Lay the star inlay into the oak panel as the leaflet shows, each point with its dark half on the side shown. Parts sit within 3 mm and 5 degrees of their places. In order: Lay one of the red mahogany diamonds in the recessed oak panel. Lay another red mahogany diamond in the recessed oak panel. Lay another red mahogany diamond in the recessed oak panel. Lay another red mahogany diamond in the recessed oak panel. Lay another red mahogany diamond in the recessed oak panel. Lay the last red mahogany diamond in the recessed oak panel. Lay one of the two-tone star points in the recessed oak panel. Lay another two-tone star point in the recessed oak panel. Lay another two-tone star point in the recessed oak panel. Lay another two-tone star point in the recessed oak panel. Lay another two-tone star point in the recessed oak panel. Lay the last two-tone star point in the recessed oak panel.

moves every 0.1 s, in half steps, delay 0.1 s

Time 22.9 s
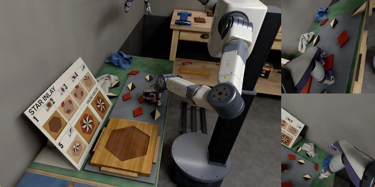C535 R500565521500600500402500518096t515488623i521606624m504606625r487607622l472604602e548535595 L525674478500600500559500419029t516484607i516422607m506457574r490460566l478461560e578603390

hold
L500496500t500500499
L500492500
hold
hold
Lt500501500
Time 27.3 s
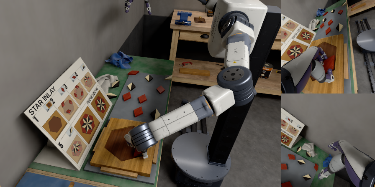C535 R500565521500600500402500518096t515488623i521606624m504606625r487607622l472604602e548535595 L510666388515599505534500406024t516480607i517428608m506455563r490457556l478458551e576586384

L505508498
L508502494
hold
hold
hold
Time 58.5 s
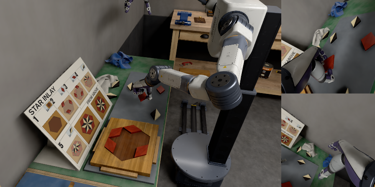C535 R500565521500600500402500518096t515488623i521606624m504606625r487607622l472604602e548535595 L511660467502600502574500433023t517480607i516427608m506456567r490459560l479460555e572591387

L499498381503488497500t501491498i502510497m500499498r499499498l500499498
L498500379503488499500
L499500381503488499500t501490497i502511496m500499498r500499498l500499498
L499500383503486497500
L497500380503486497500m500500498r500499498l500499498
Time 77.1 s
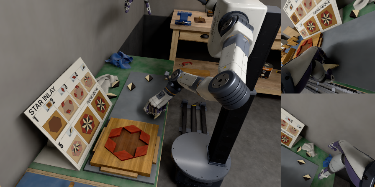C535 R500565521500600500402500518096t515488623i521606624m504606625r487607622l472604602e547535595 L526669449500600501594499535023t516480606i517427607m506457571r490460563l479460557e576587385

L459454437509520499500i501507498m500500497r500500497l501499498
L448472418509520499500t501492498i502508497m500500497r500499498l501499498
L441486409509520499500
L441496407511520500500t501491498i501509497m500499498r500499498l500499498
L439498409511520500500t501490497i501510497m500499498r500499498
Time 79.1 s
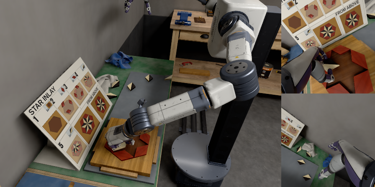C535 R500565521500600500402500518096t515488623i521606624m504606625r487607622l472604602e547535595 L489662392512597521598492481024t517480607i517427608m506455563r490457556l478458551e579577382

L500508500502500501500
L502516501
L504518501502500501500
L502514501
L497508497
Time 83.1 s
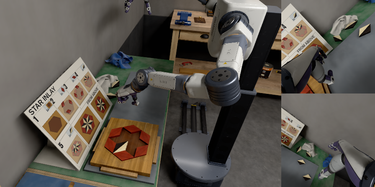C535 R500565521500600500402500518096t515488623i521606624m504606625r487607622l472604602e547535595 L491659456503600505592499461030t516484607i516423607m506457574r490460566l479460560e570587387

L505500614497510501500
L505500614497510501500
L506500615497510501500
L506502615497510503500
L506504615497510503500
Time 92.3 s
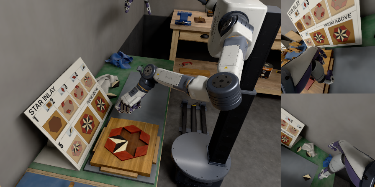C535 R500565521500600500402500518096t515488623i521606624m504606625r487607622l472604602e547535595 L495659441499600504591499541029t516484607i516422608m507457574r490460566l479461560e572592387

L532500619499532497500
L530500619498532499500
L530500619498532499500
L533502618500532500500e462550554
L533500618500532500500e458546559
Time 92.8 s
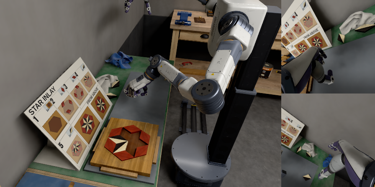C535 R500565521500600500402500518096t515488623i521606624m504606625r487607622l472604602e547535595 L504659474500600502599499511029t516484607i516422608m507457574r490460566l479461560e562608400

L532500619500532500500e458546566
L532500619498532499500e458546572
L533500618498532499500e460542577
L533502618500532500500e461536582
L532502619500532500500
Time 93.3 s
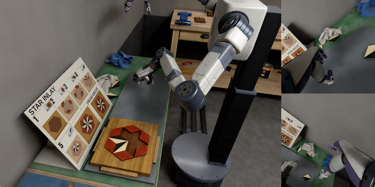C535 R500565521500600500402500518096t515488623i521606624m504606625r487607622l472604602e547535595 L512659503501600501599499483029t516484607i516422608m507457574r490460566l479461560e551618419

L531502617499532502500
L532504615499532502500
L528514603500530500500
L525524587500530500500e483510560
L516532557500526500500
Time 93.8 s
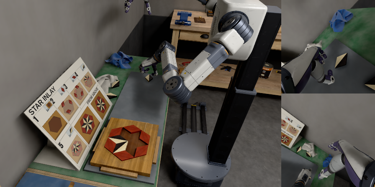C535 R500565521500600500402500518096t515488623i521606624m504606625r487607622l472604602e547535595 L519660529500600500591500459029t516484607i516422608m507457574r490460566l479461560e546624436

L509532529500522500500
L503524510
L501510503502504501500
hold
hold
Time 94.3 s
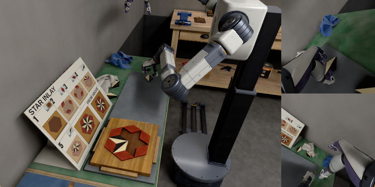C535 R500565521500600500402500518096t515488623i521606624m504606625r487607622l472604602e547535595 L521667537500600499584499446029t516484607i516422608m507457574r490460566l479461560e545625441

hold
L499514497500502500500
L499530497
L501534498
L500526500
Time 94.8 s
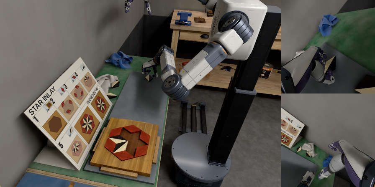C535 R500565521500600500402500518096t515488623i521606624m504606625r487607622l472604602e547535595 L521669537500600500584500445029t516484607i516422608m507457574r490460566l479461560e546626440

L500514500
hold
L500500500
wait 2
Lt501495500i501505500
hold
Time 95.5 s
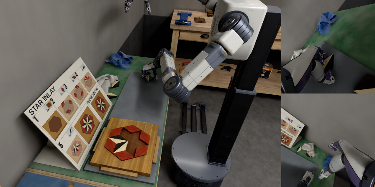C535 R500565521500600500402500518096t515488623i521606624m504606625r487607622l472604602e547535595 L521673537500600500584500445028t516483607i516423608m507457574r490460566l479461560e547627440

Li501505500
Lt500501500i500501500
Lt500498499i500504499m500500499r500500499l500500499
Lm500500497r500500498l500500498
L500494500t500496499i501504499r500500497l501500497
L500480500t500496499m500500497
L497462490500498500500t500495499i501505499m500500497r499499498l500499498
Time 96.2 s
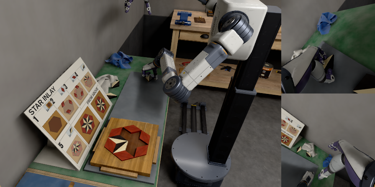C535 R500565521500600500402500518096t515488623i521606624m504606625r487607622l472604602e547535595 L521672537500600500584500445024t516480607i517427608m507456572r491460564l479461558e547627440

L494444475498494499500t500494499i500506498r499499498l500499498
L489444447498492499500i500507498m500500497r500499498e487470459
L482456419498490499500t501493498i501508497r500499497l500500498e497464431
L476476398499490497500e515462410
L475488390499492497500t501491497i502509497m500499498r500499498l500499498e527460404
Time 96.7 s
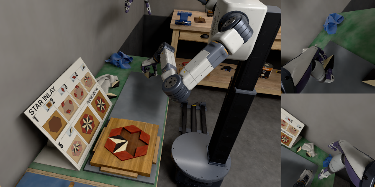C535 R500565521500600500402500518096t515488623i521606624m504606625r487607622l472604602e547535595 L519661528500600499586499450023t516480607i516427608m507456567r490459560l479460555e545621432

L474496387498492499500e534456402
L475500390498492499500t500490497i501510497m500499498r500499498l500499498e539452408
L475500390499490497500e541446413
L473500389499490497500t500489497i501511496m500500498r500499498
L474500387496490499500
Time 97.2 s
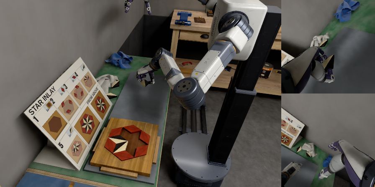C535 R500565521500600500402500518096t515488623i521606624m504606625r487607622l472604602e547535595 L513660500502600498590498456024t517480607i516427608m507455565r490457557l478459552e554610408

L474500387496492499500
L475500390498492499500
L474500387498490499500
L476500388499490497500
L474500387499492497500
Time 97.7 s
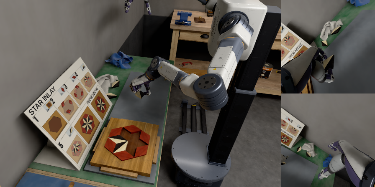C535 R500565521500600500402500518096t515488623i521606624m504606625r487607622l472604602e547535595 L506660471503600496593496464024t517480607i516427608m507455563r490457557l478459552e566595391

L473500389498492499500
L474500387498490499500
L474498387498490499500
L474498387498490499500
L475500390498492499500
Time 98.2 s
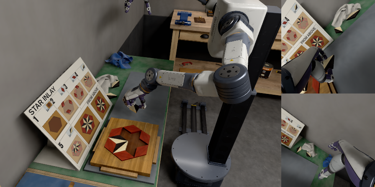C535 R500565521500600500402500518096t515488623i521606624m504606625r487607622l472604602e547535595 L500659443505600495596494471024t517480607i516427608m507455563r490457557l478459552e576580383

L475500390498492499500
L476502394499490497500
L478506405499490497500
L482512424498492499500
L487516447498494499500
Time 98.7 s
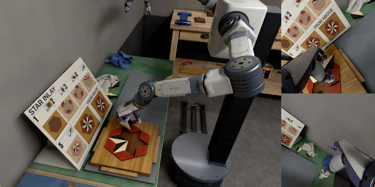C535 R500565521500600500402500518096t515488623i521606624m504606625r487607622l472604602e547535595 L494660416507600495598492479024t517480607i516427608m507455563r490457557l478459552e581573381

L493514470
L498508489500498500500
hold
hold
hold
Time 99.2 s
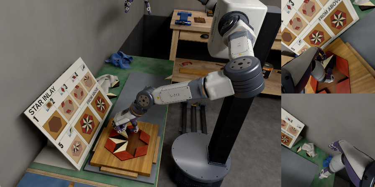C535 R500565521500600500402500518096t515488623i521606624m504606625r487607622l472604602e547535595 L492663408507600494598492482024t517480607i516427608m507455563r490457557l478459552e581574381

L499510502497500501500
L499518504495500502500
L501520503496500501500
L499512502
L499506504
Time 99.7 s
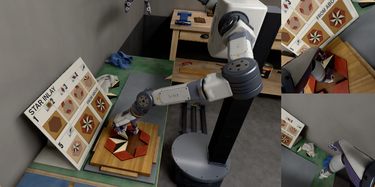C535 R500565521500600500402500518096t515488623i521606624m504606625r487607622l472604602e547535595 L492666409506599492598492482024t517480607i516427608m507455563r490457557l478459552e580575381

L497504508
L499504508506500502500
L499506502513500505500
L501506498519500507500
L501504498517500506500
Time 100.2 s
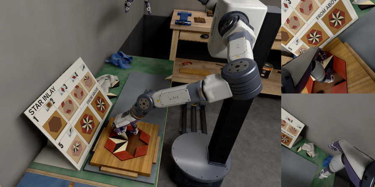C535 R500565521500600500402500518096t515488623i521606624m504606625r487607622l472604602e547535595 L492667410504600498598495482024t516480607i516427608m507455563r490457557l478459552e580576381

L501502498511500504500
hold
hold
hold
hold
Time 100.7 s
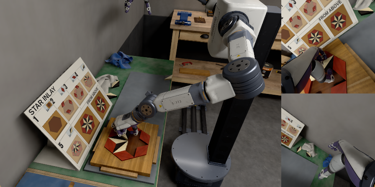C535 R500565521500600500402500518096t515488623i521606624m504606625r487607622l472604602e547535595 L492667410502600504598499482024t516480607i516427608m507455563r490457557l478459552e581575381

Lt500494498i501506498
Lt499500500i500501500
Lt500502500i500498500
Lt499504500i499495500
Lt499504500
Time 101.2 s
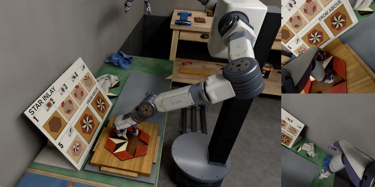C535 R500565521500600500402500518096t515488623i521606624m504606625r487607622l472604602e547535595 L492667410502600504598499482025t516481607i516427608m507455563r490457557l478459552e581575381

Lt500503500
Li500498500
Li500498500
L500492500
L500480500
L497468516500498500500m500501503r500501502l500500502
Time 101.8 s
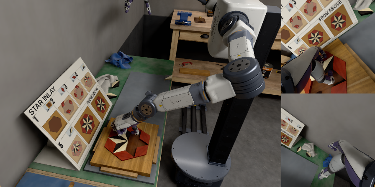C535 R500565521500600500402500518096t515488623i521606624m504606625r487607622l472604602e547535595 L492666410502600504598499482031t516485607i516421608m507455563r490457557l478459552e581575381

L495462545500494500500i500501500m500500506r500501504l500500503
L492466578498494499500t500499500m500500506r500502506l501502505
L490478602497492501500m500500506r500500504l500501503
L489492615497492501500m500501505r500500502e462542517
L490498619499492502500r500500502l500500502e456552523
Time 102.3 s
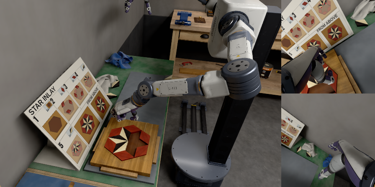C535 R500565521500600500402500518096t515488623i521606624m504606625r487607622l472604602e547535595 L490659426502600503599499487030t516484607i516422608m507456571r490458562l478460556e579576382

L488500619500494500500e447556530
L487502621500494500500
L484500619498492499500m500500501r500501502l501500501
L481500621498492499500
L478500617497492501500
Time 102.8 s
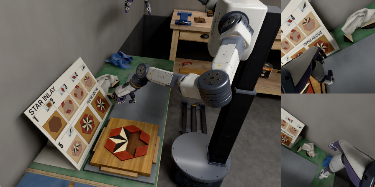C535 R500565521500600500402500518096t515488623i521606624m504606625r487607622l472604602e547535595 L486659459501600502600499494029t516484607i516422608m507457574r490459565l479460559e563594393

L474500616499494502500l500501501
L472502617499494502500
L470500617498492499500e431546594
L468500616498492499500
L464500615497494501500
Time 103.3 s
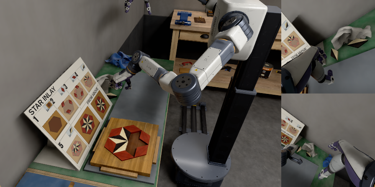C535 R500565521500600500402500518096t515488623i521606624m504606625r487607622l472604602e547535595 L480659486501600502600499500029t516484607i516422608m507457574r490460566l479461559e549606410

L464504615497494501500
L464506615499492502500
L468518603499492502500e460514607
L473532588499492502500
L483542560497494501500
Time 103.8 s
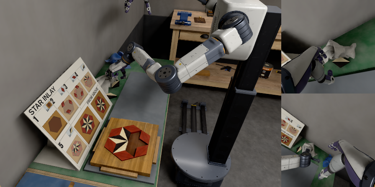C535 R500565521500600500402500518096t515488623i521606624m504606625r487607622l472604602e547535595 L471662513500600500600500506029t516484607i516422608m507457574r490460566l479461559e536613438

L493544533500496500500
L498534512500496500500
L499518502
hold
hold
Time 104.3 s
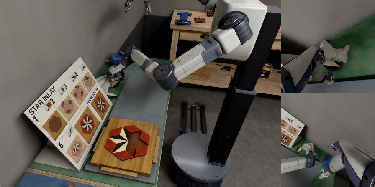C535 R500565521500600500402500518096t515488623i521606624m504606625r487607622l472604602e547535595 L469669520500600500600500509029t516484607i516422608m507457574r490460566l479461559e535616449

hold
L501516498504506499500
L501532496510512497500
L500534494
L501526498
hold
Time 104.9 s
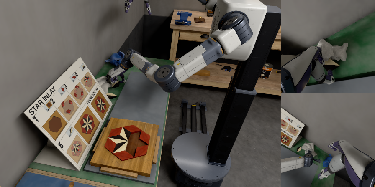C535 R500565521500600500402500518096t515488623i521606624m504606625r487607622l472604602e547535595 L469674519502600504600498504029t516484607i516422608m507457574r490460566l479461559e536618447

L501506503
hold
hold
hold
hold
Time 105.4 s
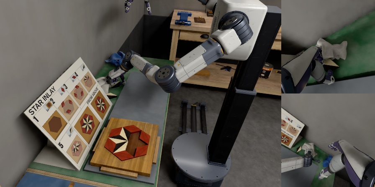C535 R500565521500600500402500518096t515488623i521606624m504606625r487607622l472604602e547535595 L469675519501600504600498504029t516484607i516422608m507457574r490460566l479461559e537618447

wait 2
L500502500
hold
L500502500501504498500
L502504501501508498500
L504504501500508500500
hold
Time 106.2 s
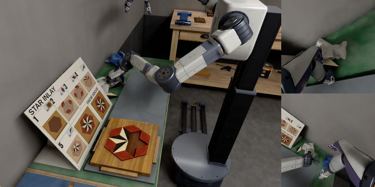C535 R500565521500600500402500518096t515488623i521606624m504606625r487607622l472604602e547535595 L469676519502600504600498502029t516484607i516422607m507457574r490460566l479461559e537618447

L502504501500502500500
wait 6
Lt500500499
Lt500501500i501505500
hold
Lt500501501
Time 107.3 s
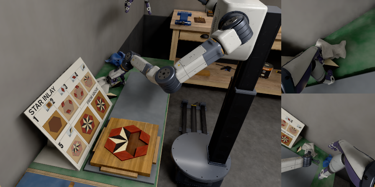C535 R500565521500600500402500518096t515488623i521606624m504606625r487607622l472604602e547535595 L470676520502600504600498499029t516484607i516423607m507457574r490460566l479461559e537618446

Li500505500
hold
Li500505500
Li501505500
hold
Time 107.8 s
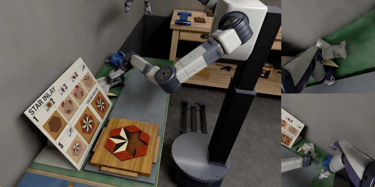C535 R500565521500600500402500518096t515488623i521606624m504606625r487607622l472604602e547535595 L470676520502600504600498499027t516485608i517429607m507457574r490460566l479461559e537618446

Li501505500
Lt500497500i500502500m500500499
Lt500495499i500503499m500500498r500500498l500500498
Li500503499m500500497r500500497
Lm500500497l501500497
